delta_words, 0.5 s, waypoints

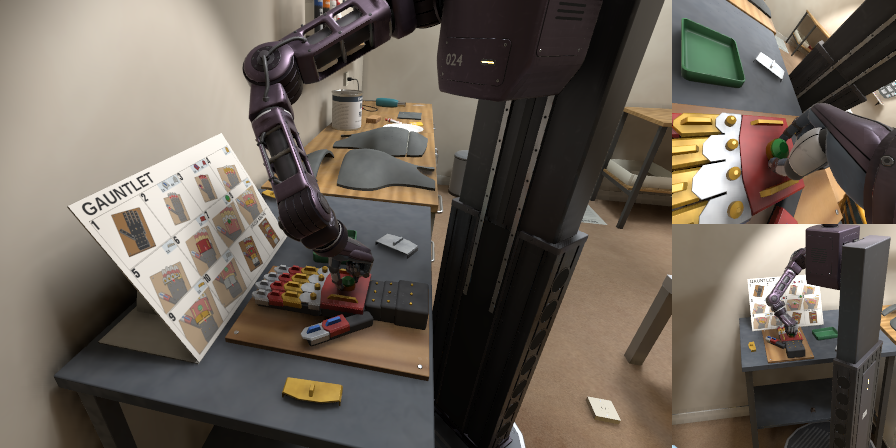R 30 414 551, 0 100 0, 82 0 58, 13, tips 12 21 104, 14 57 105, 6 37 55, -8 34 50, -18 33 45. Base. Camera 478, 1 47 88, 100 -2 0

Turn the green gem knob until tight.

R left 1 away 1 cw 65 close 13t503511498i501488497m500501498r500501498l500501499 B500500500
